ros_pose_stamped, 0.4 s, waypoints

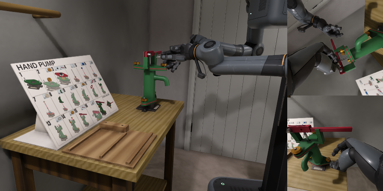R 488 -101 171, 24 59 -77, 93 -38 0, 10, tips 17 28 123, 25 65 125, 6 44 75, -13 40 67. L 509 61 249, 99 -10 -12, 9 99 -9, 3, tips 17 -35 123, 24 -58 125, 6 -52 124, -14 -43 56. Base. Camera 472 1016 326, 13 -96 -26, -99 -14 1
right_pose: {position: {x: 0.4877, y: -0.1006, z: 0.1715}, orientation: {x: -0.781, y: -0.523, z: -0.281, w: 0.191}}
right_gripper: {position: 0.0100}
right_thumb: {thumb_x: 0.0167, thumb_y: 0.0278, thumb_z: 0.1235}
right_index: {index_x: 0.0251, index_y: 0.0647, index_z: 0.1249}
right_middle: {middle_x: 0.0056, middle_y: 0.0439, middle_z: 0.0747}
right_ring: {ring_x: -0.0131, ring_y: 0.0403, ring_z: 0.0669}
left_pose: {position: {x: 0.5092, y: 0.0612, z: 0.2490}, orientation: {x: 0.004, y: 0.748, z: -0.064, w: 0.661}}
left_gripper: {position: 0.0031}
left_thumb: {thumb_x: 0.0166, thumb_y: -0.0352, thumb_z: 0.1231}
left_index: {index_x: 0.0245, index_y: -0.0578, index_z: 0.1249}
left_middle: {middle_x: 0.0056, middle_y: -0.0519, middle_z: 0.1240}
left_ring: {ring_x: -0.0135, ring_y: -0.0426, ring_z: 0.0561}
base: {forward: 0.0000, left: 0.0000, turn_left: 0.000}

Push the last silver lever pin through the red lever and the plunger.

right_pose: {position: {x: 0.4878, y: -0.1005, z: 0.1714}, orientation: {x: -0.781, y: -0.523, z: -0.281, w: 0.191}}
right_thumb: {thumb_x: 0.0165, thumb_y: 0.0271, thumb_z: 0.1235}
right_index: {index_x: 0.0248, index_y: 0.0646, index_z: 0.1249}
right_middle: {middle_x: 0.0056, middle_y: 0.0433, middle_z: 0.0744}
right_ring: {ring_x: -0.0133, ring_y: 0.0402, ring_z: 0.0670}
left_pose: {position: {x: 0.5096, y: 0.0269, z: 0.2575}, orientation: {x: 0.075, y: 0.703, z: -0.072, w: 0.703}}
left_gripper: {position: 0.0000}
left_thumb: {thumb_x: 0.0186, thumb_y: -0.0472, thumb_z: 0.1191}
left_index: {index_x: 0.0235, index_y: -0.0468, index_z: 0.1209}
left_middle: {middle_x: 0.0056, middle_y: -0.0509, middle_z: 0.1230}
left_ring: {ring_x: -0.0134, ring_y: -0.0426, ring_z: 0.0560}
base: {forward: 0.0001, left: 0.0000, turn_left: 0.000}
